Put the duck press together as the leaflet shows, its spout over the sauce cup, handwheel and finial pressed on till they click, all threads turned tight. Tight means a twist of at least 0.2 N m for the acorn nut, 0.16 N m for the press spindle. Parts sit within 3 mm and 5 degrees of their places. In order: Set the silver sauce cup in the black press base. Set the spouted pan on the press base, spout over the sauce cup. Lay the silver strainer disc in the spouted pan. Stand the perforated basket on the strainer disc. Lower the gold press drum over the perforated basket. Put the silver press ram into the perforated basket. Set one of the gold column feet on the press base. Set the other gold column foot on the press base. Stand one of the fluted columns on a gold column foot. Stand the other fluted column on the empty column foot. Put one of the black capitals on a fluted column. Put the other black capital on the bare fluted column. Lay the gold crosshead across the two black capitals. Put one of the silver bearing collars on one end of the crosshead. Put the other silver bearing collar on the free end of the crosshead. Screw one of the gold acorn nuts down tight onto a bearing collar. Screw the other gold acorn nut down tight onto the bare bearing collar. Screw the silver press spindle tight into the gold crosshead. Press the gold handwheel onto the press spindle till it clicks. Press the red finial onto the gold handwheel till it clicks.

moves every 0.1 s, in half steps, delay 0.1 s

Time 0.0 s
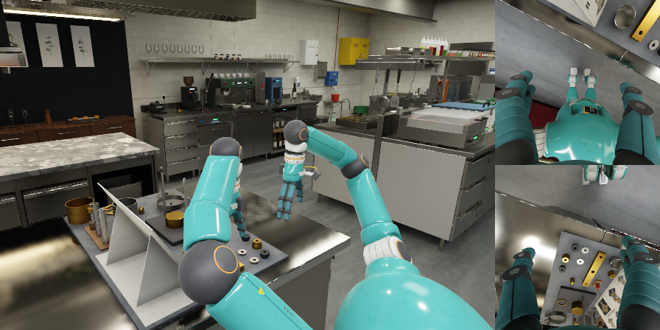C518 R535612483500600500453500412126t500425646i512574647m488574647e591590516 L486613426501600500547500588126t500575645i512426647m488426647e485582357

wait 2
R500502500 L500502500
Re506490501 Le497492497
Re509484502 Le497486495
R500502500e509482504 Le497482495
Re509482504 L498504500e496482493
Re513476503 Le498476492
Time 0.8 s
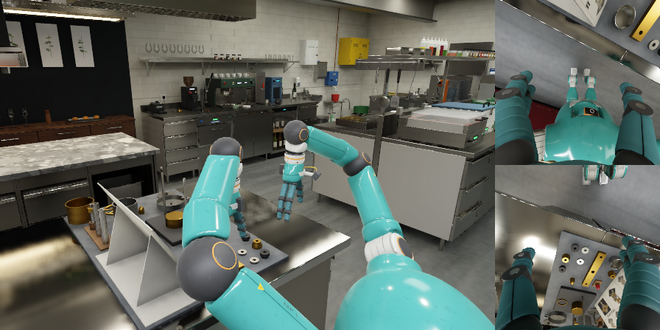C518 R535612483500600500453500412126t500425646i512574647m488574647e593586516 L487613426501600500547500588126t500575645i512426647m488426647e484578355

Re513472503 L498504500e498474492
R500502500e515468503 Le498470492
Re516464500 Le500468492
Re516464500 Le500468492
R500502502e516462498 Le503466493
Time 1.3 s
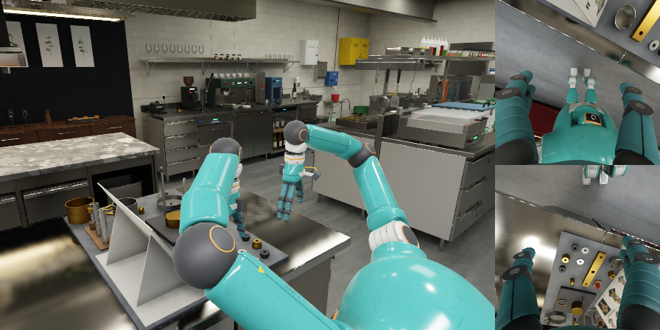C518 R535612483500600500453500412126t500425646i512574647m488574647e597578517 L486614426501600499547500588126t500575645i512426647m488426647e484570353

Re516460497 L500502502e505464495
R500502500e515458495 Le507464496
Re513456493 L498502500e507466496
Re514452491 Le511462495
Re515448486 L500500500e518460498
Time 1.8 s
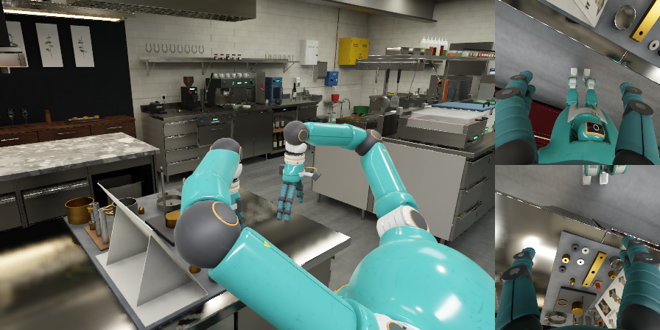C518 R534612483500600500453500412126t500425646i512574647m488574647e601566515 L486614426501600499547500588126t500575645i512426647m488426647e486560352

Re515452484 Le520464500
Re511460483 L500500500e518472500
R500500500e509468486 Le516480500
Re508476488 Le515484501
R502494500e510480490 L500494500e516484498
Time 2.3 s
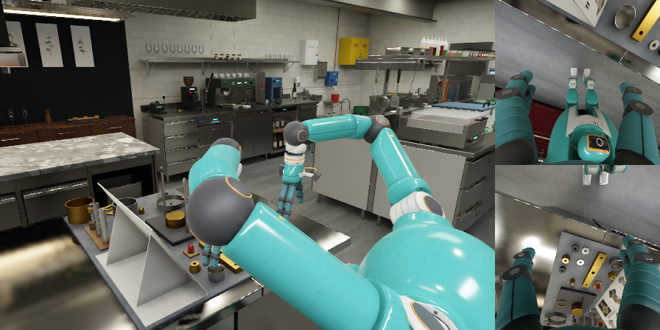C518 R534612483500600500453500412126t500425646i512574647m488574647e604555511 L486614426501600499547500588126t500575645i512426647m488426647e491553351

R502500500e505490493 L502500500e508494500
Re503492495
L500500500
hold
hold
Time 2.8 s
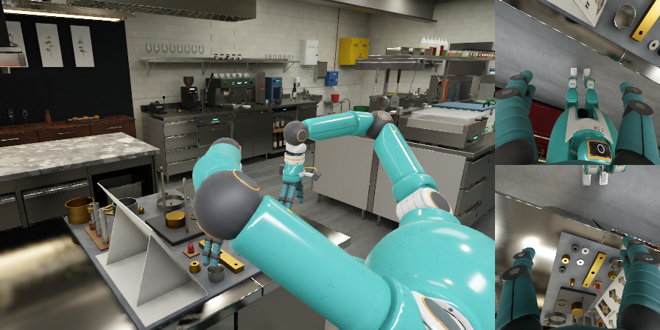C518 R534612483500600500453500412126t500425646i512574647m488574647e604554510 L486614426501600499547500588126t500575645i512426647m488426647e492552352

hold
R502498500 L501496496
L494496483
L484496467
L476496446
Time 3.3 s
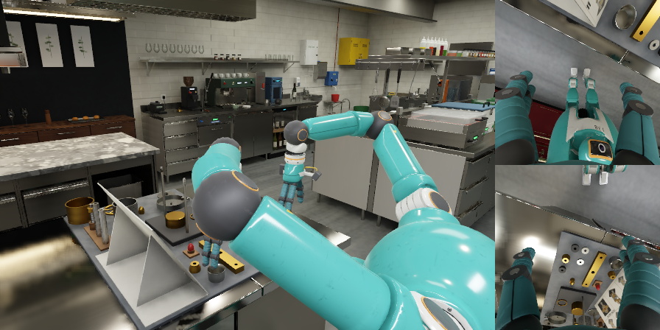C518 R535612484500600500453500412126t500425646i512574647m488574647e604554510 L486613423501600500547500588126t500575645i512426647m488426647e492552348

L472496428
L467496417e499502422
L464498414e502504420
L462498412e506508417
L462502412
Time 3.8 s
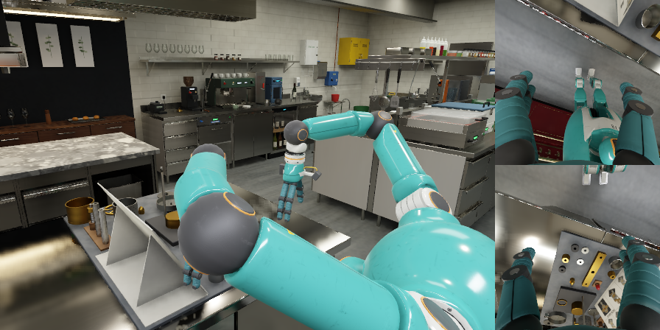C518 R535612483500600500453500412126t500425646i512574647m488574647e604554510 L477613403501600500547500588126t500575645i512426647m488426647e491554327

L462500412
L464504412
L464504414500500502500
L465506418
L470506429e517514449
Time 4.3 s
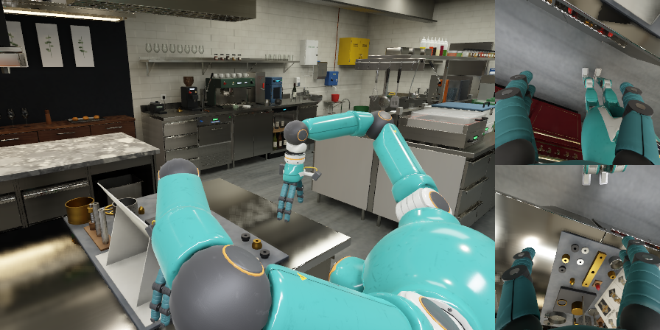C518 R535612483500600500453500412126t500425646i512574647m488574647e604554510 L467614379500600501547499588126t500575645i512426647m488426647e494560307

L475508442e516510462
L481506459
L488506472
L495506485
hold
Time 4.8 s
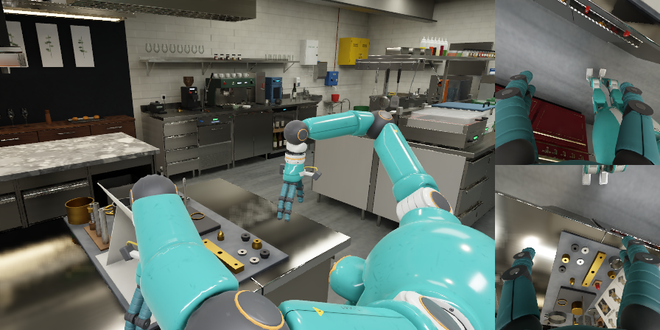C518 R535612483500600500453500412126t500425646i512574647m488574647e604553510 L462616366500600500547500588126t500575645i512426647m488426647e497562300

hold
hold
hold
hold
B501499502
B505494508
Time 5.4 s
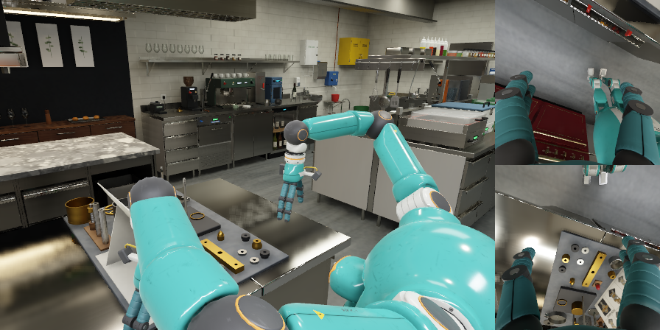C518 R535612483500600500453500412126t500425646i512574647m488574647e604553510 L462616366500600500547500588126t500575645i512426647m488426647e497562300

B510488516
B515482525
B520477533
B524473539
B527470544
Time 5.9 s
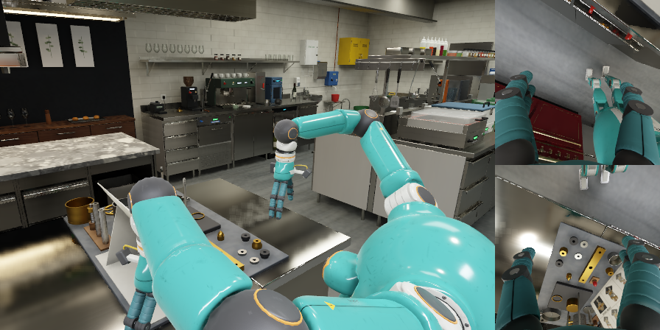C518 R524612489500600500461500408126t500425646i512574647m488574647e588553524 L462616366500600500539500592126t500575645i512426647m488426647e503562304

B530468547
B531466549
B531466549
B529467547
B527470544
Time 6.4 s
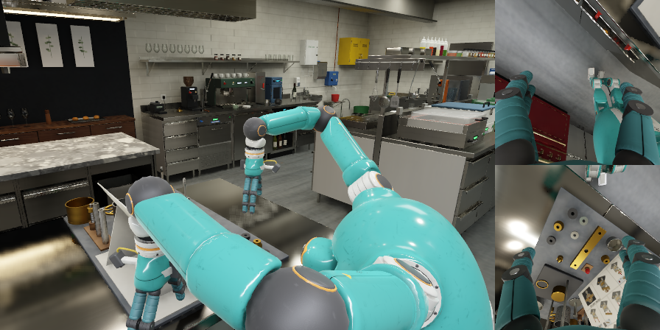C518 R500612499500600500478500402126t500425646i512574647m488574647e557553544 L461616367500600500522500598126t500575645i512426647m488426647e513562313

B525473540
B521477534
B516482527
B511487518
B506493510
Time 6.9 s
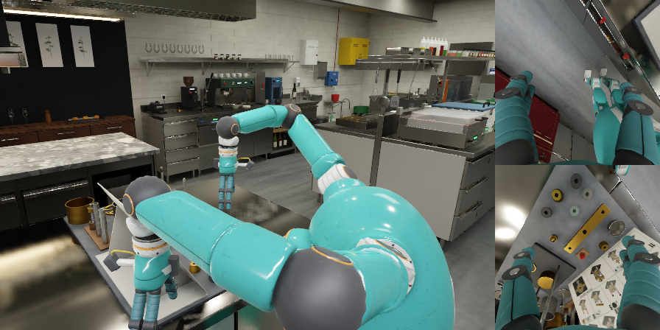C518 R481612503500600500491500400126t500425646i512574647m488574647e535553554 L460616367500600500509500600126t500575645i512426647m488426647e518562320

hold
hold
hold
hold
hold
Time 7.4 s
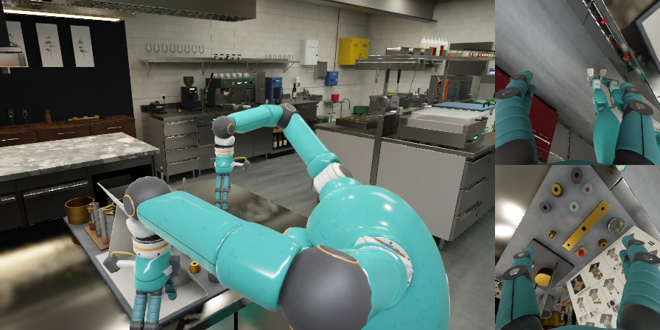C518 R481612503500600500492500400126t500425646i512574647m488574647e534553554 L460616366500600500508500600126t500575645i512426647m488426647e519562320

R497510486t500504500i500496500m500496500
R495522468500498500500t500512500i500488500m500488500
R493534452500492500500
R491540441500490500500t500510499i500489499m500489499
R489548433500486500500t500507499i500490499m500490499e452498461
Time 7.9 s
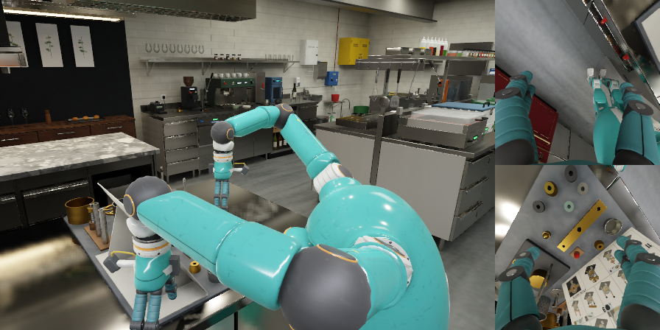C518 R479617495500600500495500400109t500436646i512562647m488562647e527553550 L460616366500600500508500600126t500575645i512426647m488426647e519562320

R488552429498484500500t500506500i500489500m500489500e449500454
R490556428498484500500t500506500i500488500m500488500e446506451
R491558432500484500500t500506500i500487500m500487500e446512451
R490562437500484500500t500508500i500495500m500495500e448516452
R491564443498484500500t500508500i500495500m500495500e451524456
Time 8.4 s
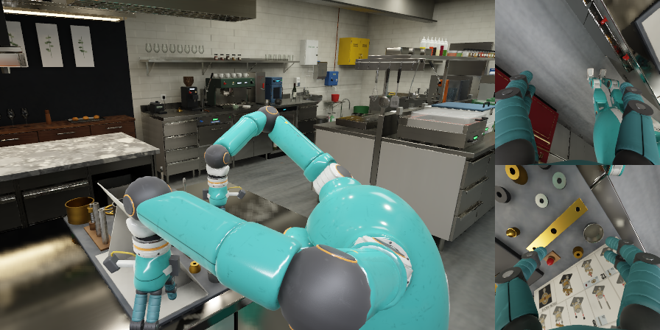C518 R476632477500600501510501400083t500446645i512546646m488546646e512555536 L460616366500600500508500600126t500575645i512426647m488426647e519562320

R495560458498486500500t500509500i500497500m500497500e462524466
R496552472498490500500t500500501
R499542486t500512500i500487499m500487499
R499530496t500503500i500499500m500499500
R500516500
